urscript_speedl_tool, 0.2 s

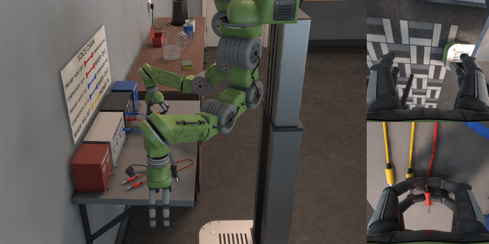R -152 956 1784, 17 99 -1, -98 17 8, 0, tips 19 -7 131, 18 5 130, -18 11 129, -18 -12 130. L -84 752 866, 0 100 0, 1 0 100, 126, tips 18 74 147, 18 -74 147, -18 -74 147, -18 74 147. Base. Camera 962, -1 48 88, 100 3 0

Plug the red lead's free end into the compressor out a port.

speedl(in_tool([0.028, -0.025, -0.157, 0.00, -0.05, -0.34]), a=5) # right
rq_move(254) # right
set_thumb([0.000, 0.000, 0.000]) # right
set_index([0.000, 0.000, 0.000]) # right
set_middle([0.000, 0.000, 0.000]) # right
set_ring([0.000, 0.000, 0.000]) # right
speedl(in_tool([0.000, 0.000, 0.000, 0.00, 0.00, 0.00]), a=5) # left
rq_move(0) # left
set_thumb([0.000, 0.000, 0.000]) # left
set_index([0.000, 0.000, 0.000]) # left
set_middle([0.000, 0.000, 0.000]) # left
set_ring([0.000, 0.000, 0.000]) # left
set_base([0.000, 0.000, 0.00])
